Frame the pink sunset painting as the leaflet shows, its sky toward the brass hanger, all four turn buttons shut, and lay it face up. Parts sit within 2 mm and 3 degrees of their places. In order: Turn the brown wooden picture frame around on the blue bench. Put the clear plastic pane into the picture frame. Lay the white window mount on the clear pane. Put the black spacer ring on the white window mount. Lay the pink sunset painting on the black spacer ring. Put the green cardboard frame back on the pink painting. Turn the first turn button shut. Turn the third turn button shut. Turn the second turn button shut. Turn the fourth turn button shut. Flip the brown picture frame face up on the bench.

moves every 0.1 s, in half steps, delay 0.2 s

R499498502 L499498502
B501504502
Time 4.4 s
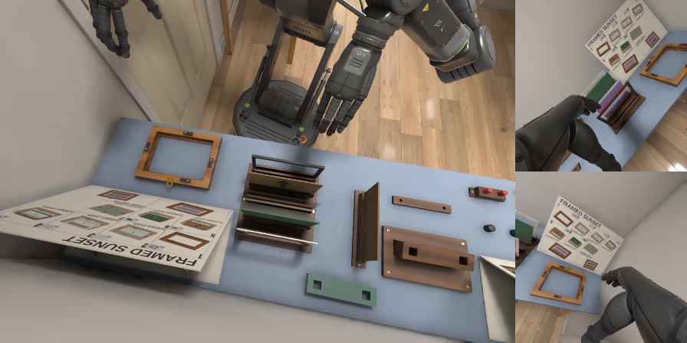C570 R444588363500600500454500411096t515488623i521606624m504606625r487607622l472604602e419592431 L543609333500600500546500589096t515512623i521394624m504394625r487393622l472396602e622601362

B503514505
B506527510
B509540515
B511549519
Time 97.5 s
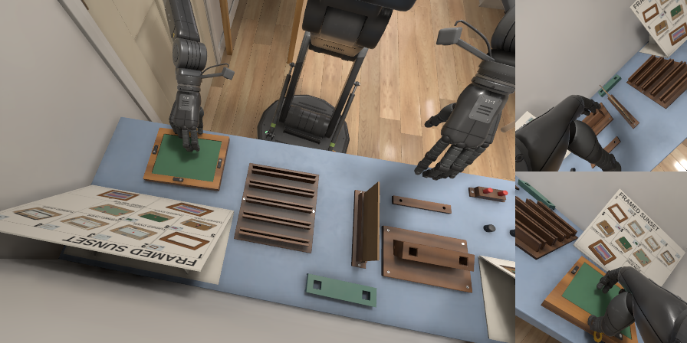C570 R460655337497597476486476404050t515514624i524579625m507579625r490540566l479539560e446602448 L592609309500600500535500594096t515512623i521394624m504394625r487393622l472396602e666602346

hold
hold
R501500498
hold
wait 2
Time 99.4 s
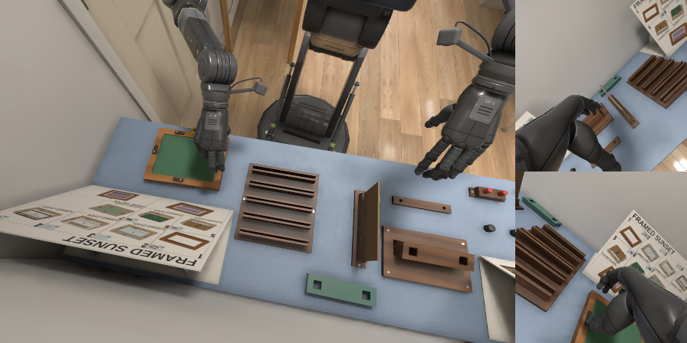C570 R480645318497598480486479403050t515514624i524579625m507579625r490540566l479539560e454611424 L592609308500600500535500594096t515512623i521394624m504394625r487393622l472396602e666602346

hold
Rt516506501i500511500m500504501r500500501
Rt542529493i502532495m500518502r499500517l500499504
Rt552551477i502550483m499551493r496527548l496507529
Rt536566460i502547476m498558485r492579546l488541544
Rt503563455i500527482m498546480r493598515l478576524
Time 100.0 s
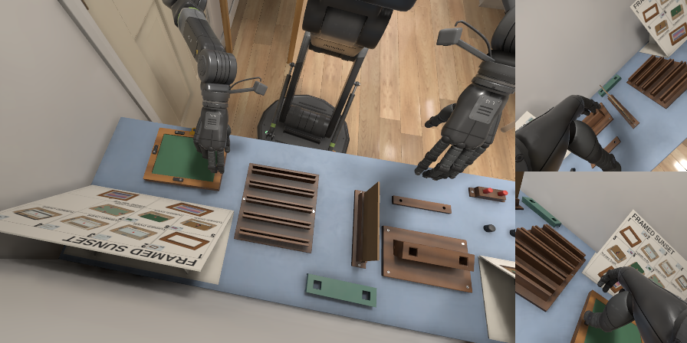C570 R480645318497598479486479403052t545530623i525601623m507592628r490539577l479538563e454611424 L592609308500600500535500594096t515512623i521394624m504394625r487393622l472396602e666602346

Rt485542469i500511490r496575483l484574496
Rt491517487i500507493m499510491r501523488l494534490
Rt497500501i497494506m499498501r501503497l499509493
Rt499485510i491463524m499457519r501479512l501493505
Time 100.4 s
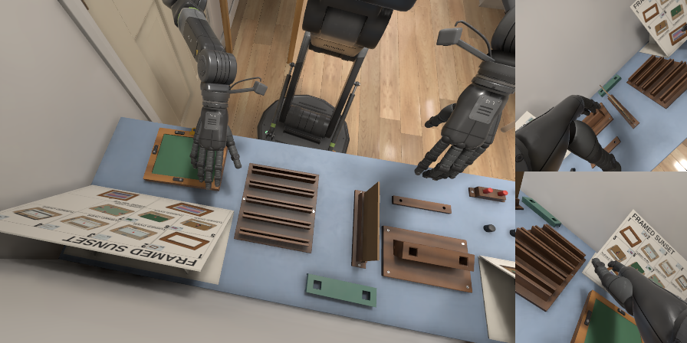C570 R480645318497598480486479403027t561600575i526638602m505647608r482638604l459614593e454611424 L592609308500600500535500594096t515512623i521394624m504394625r487393622l472396602e666602346

Rt488472514i491430528m500410504r503430509l507461511
Rt475461508i496421514m502407466r506408474l516429491
Rt467459496i499447501m503443453r506431450l516436466
Rt474470492i500477497r503474455l519470458
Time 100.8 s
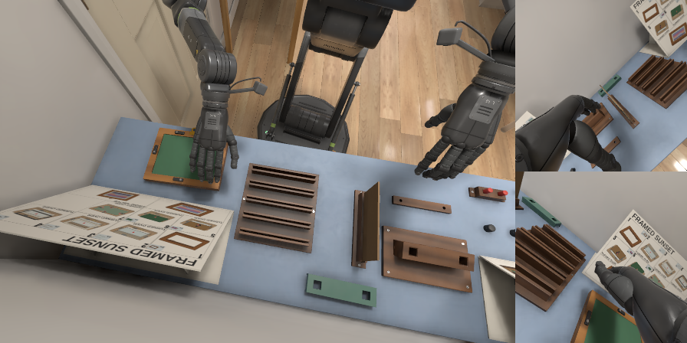C570 R480645318497598479486479403000t553581588i517589628m504578621r485587619l462588604e454611424 L592609308500600500535500594096t515512623i521394624m504394625r487393622l472396602e666602346

Rt486486495i499494499
Rt495495498i500495499m500499494r500500494
Rt498497498i500498500m500500495l500500497
Rt499498499i501497499 Lt517491502i501493497m500497500
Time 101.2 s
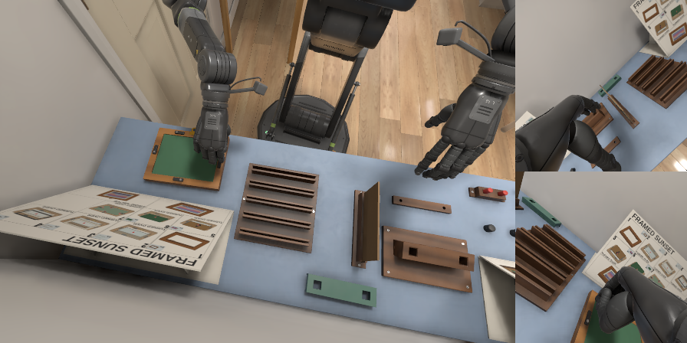C570 R480645318497598479486479403000t523547582i516553626m506544579r490540568l478539563e454611424 L592609308500600500535500594096t515512623i521394624m504394625r487393622l472396602e666602346

Rt499498499i500498499 Lt548461497i502480490m500484497r499493498l499498499
Lt559431479i504471482m500471491r498479491l496494496
Lt537412459i505469476m500463482r496474486l492488490
Ri500502501 Lt498422456i504481482m500471481r496473481l491486488
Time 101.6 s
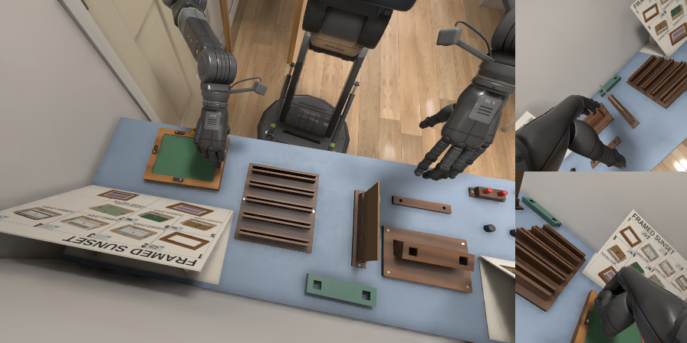C570 R480645318497598479486479403000t522544580i517546624m506544574r490540566l478539560e454611424 L592609308500600500535500594093t550491624i522382619m504383624r487389620l471395602e666602346

Ri500502501 Lt480452472m500486489l492487487
Lt483480489i500499499m501494494r499494495l496495494
Lt494497500i496510509m500506505r500502502l498498497
Lt495511508i491538524m499543521r501523515l500507506
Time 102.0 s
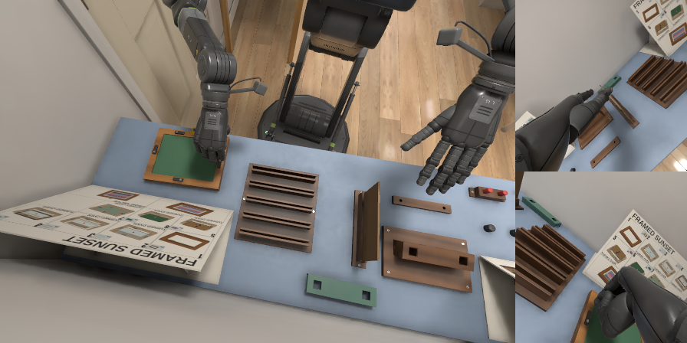C570 R480645318497598479486479403000t521544580i518547624m506544574r490540566l478539560e454611424 L592609308500600500535500594033t564402578i527360601m504350605r483358601l462380589e666602346

Lt488526512i491570526m500590506r504573513l505540514
Lt477539507i496578513m502594468r506594477l513572495
Lt468542495i499551501m503558450r506571450l515568464
Lt476530494i500522497m502518464r503527454l504536456
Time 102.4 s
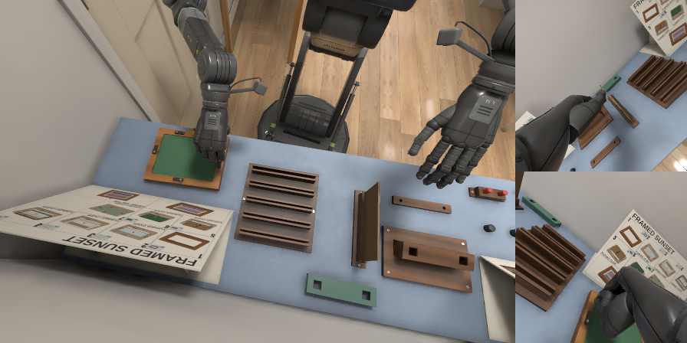C570 R480645318497598479486479403000t521544580i518548625m506544574r490540566l478539560e454611424 L592609308500600500535500594000t555411586i518397625m503398625r484390619l463394601e666602346

Lt485518494i500507498l505508475
Lt494504497i500503499m500501496r500500494l503500494
R499502502 Lt498502498i500503499l501500497
R499520502 Lt498502498i500502499
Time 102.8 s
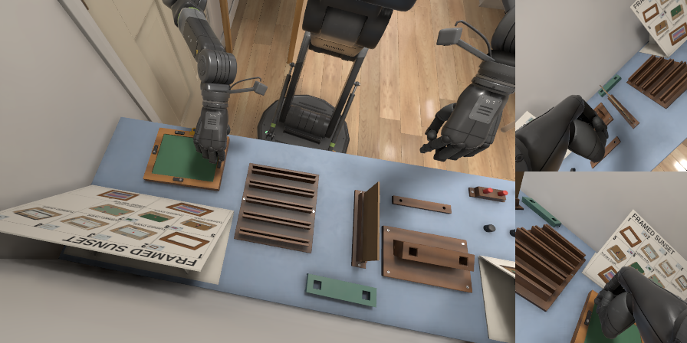C570 R480645318497598479486479403000t521544580i518548625m506544574r490540566l478539560e454611424 L592609308500600500535500594000t523454582i517449625m506456575r490460568l477462563e666602346

R499538502 Lt498502499
R499544502
R499538502
R500532500
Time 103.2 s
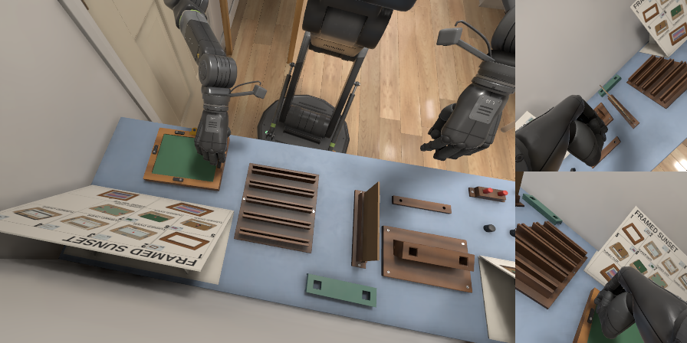C570 R480651318497598480486479403000t521544580i518548625m506544574r490540566l478539560e456614425 L592609308500600500535500594000t521456580i517452624m506456574r490460567l477461560e666602346

R498526499
R493514496
R483502494
R479496494
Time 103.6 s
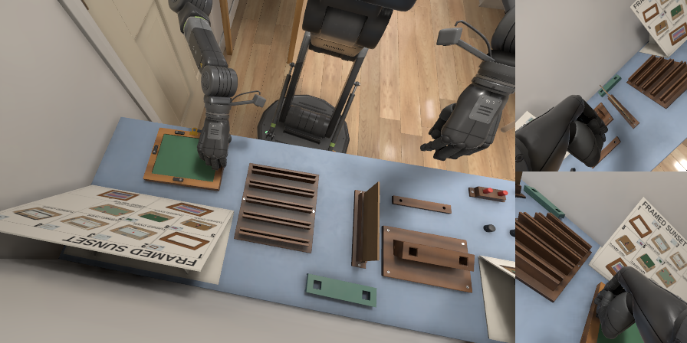C570 R480657318497598480486479403000t521544580i518548625m506544574r490540566l478539560e457615426 L592609308500600500535500594000t521456580i517452624m506456574r490460567l477461560e666602346

R476498499
R478498504
R480498508i499501500
R484498514
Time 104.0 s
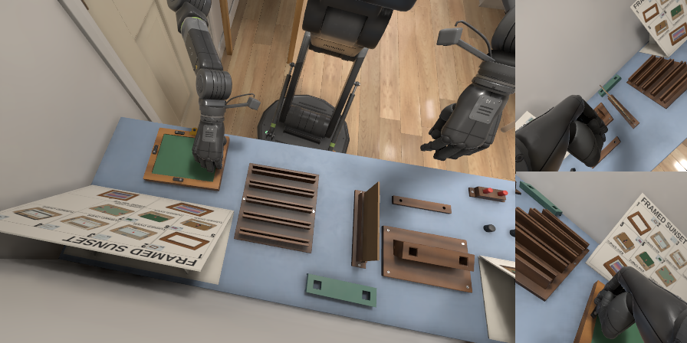C570 R475658317497598480486479403000t521544580i518547624m506544574r490540566l478539560e456614426 L592609308500600500535500594000t521456580i517452624m506456574r490460567l477461560e666602346

R485500517
R491500513
R496500509
Ri499503501
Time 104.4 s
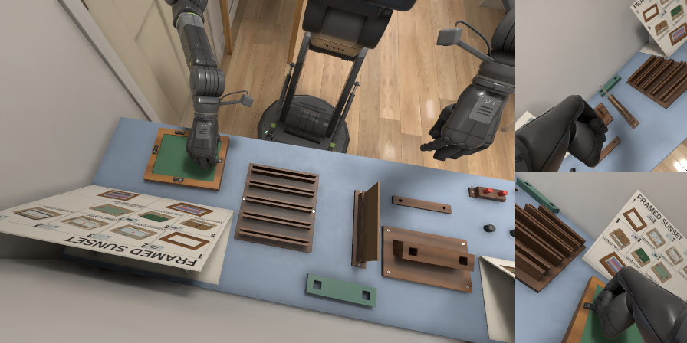C570 R472657320497598479486479403000t521544580i517546624m506544574r490540566l478539560e454612429 L592609308500600500535500594000t521456580i517452624m506456574r490460567l477461560e666602346

R499498502
R500488500i499504501
R497478496i500501500
R477482484
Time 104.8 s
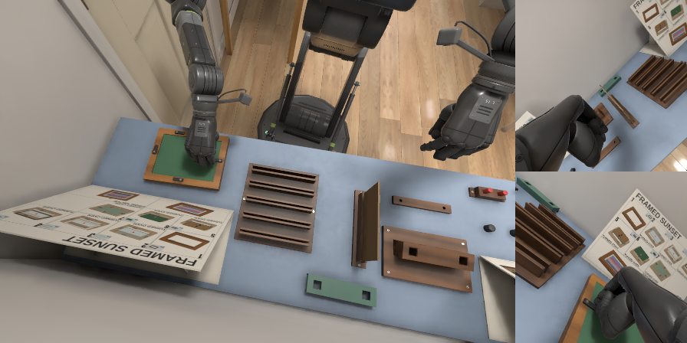C570 R472658320497598480486479403000t521544580i517548625m506544574r490540566l478539560e454612430 L592609308500600500535500594000t521456580i517452624m506456574r490460567l477461560e666602346

R454492470
R439498461i500502501
R432498457i500502501
R431498459
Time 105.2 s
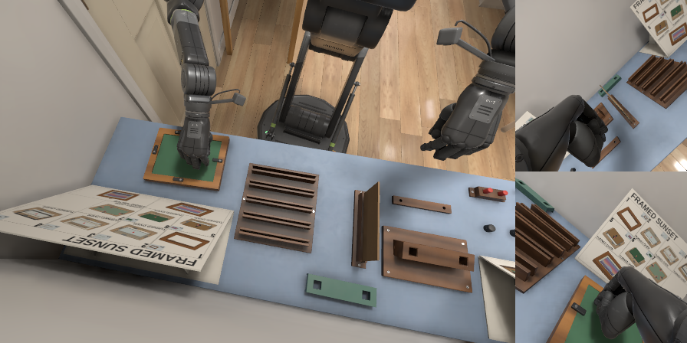C570 R465655316497598480486479403000t521544580i518546624m506544574r490540566l478539560e452609425 L592609308500600500535500594000t521456580i517452624m506456574r490460567l477461560e666602346

R433496460e492476462
R444496465
R457498474
R477510488
